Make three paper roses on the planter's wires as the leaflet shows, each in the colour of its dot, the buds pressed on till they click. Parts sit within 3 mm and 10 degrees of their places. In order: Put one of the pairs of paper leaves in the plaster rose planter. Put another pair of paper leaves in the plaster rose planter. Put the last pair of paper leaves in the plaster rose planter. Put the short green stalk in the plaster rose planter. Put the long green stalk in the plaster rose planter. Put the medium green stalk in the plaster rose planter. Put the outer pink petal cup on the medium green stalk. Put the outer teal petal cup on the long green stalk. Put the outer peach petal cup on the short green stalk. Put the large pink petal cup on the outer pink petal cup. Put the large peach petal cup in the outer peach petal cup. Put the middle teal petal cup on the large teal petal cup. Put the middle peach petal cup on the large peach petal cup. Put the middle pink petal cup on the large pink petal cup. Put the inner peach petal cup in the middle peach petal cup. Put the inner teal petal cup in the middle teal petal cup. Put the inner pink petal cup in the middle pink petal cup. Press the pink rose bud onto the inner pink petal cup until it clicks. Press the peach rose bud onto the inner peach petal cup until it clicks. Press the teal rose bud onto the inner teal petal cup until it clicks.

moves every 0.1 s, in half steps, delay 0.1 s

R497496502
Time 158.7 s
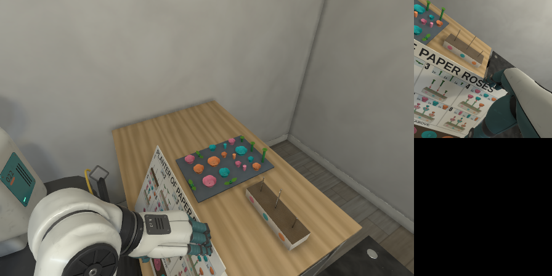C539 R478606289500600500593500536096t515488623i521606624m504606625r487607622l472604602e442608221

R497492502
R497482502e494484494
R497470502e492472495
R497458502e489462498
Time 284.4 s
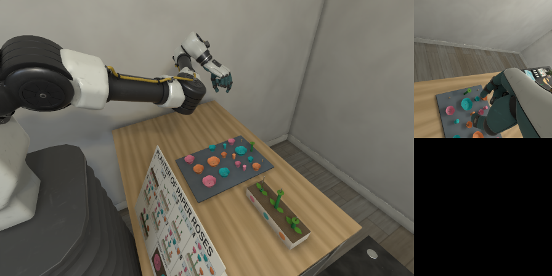C539 R511600450505600497594494468019t515523624i515571625m506543574r490540566l479539559e479567378

hold
hold
hold
hold
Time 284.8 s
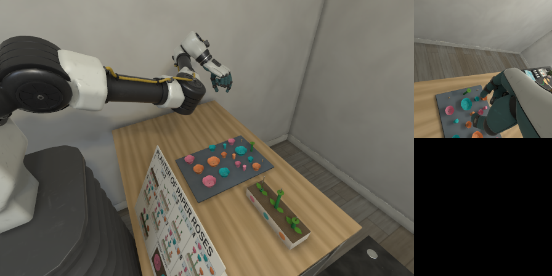C539 R511600449505600498594495468019t515523624i515571625m506543574r490540566l479539559e479567378

hold
hold
hold
R506502498502496499500
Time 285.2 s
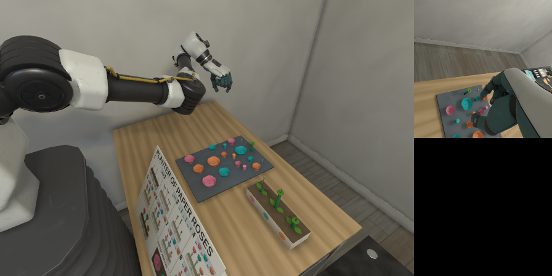C539 R511600450505600498594495468019t515523624i515571625m506543574r490540566l479539559e479567378

R515514502502490499500
R532532506501484497500
R548548505500476496500
R559564496497472495500
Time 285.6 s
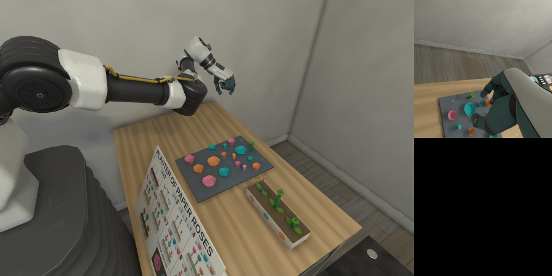C539 R516605451506600499597494476019t515523624i515571625m506543574r490540566l479539559e480567377

R568574483495470496500
R571576470492472495500
R570572458492476495500
R568572450492480495500
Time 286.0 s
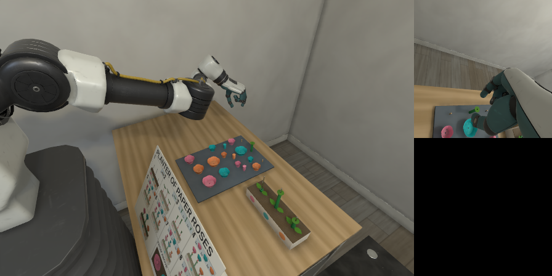C539 R531621447510599495599490496019t515523624i515571625m506543574r490540566l479539559e485567370

R565570445496482498500
R555574441501482502500
R549574438503482505500
R531572440506486510500
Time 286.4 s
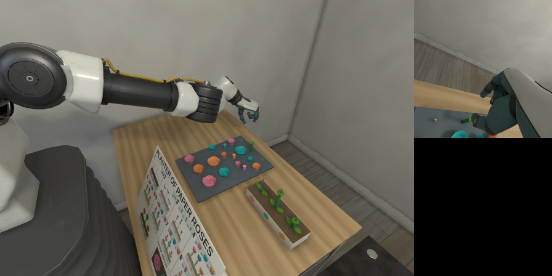C539 R544638436510599495599490510019t515523624i515571625m506543574r490540566l479539559e491566362

R514566447507488515500
R499548461507492515500
R494532475505496511500
R493518488
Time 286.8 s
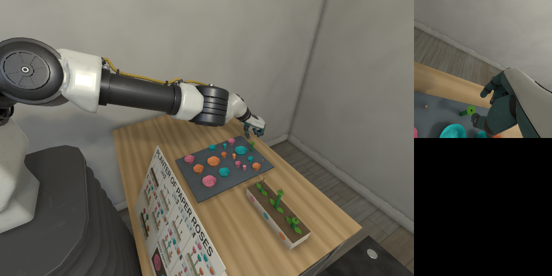C539 R547651427501600500598499517019t515523624i515571625m506543574r490540566l479539559e495565354

R494512494
hold
hold
hold
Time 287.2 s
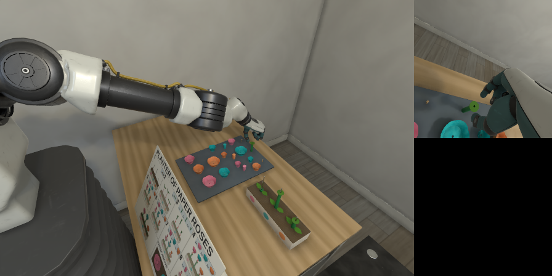C539 R547654426500600500598500517019t515523624i515571625m506543574r490540566l479539559e494567353

hold
hold
R496494500
R496492500
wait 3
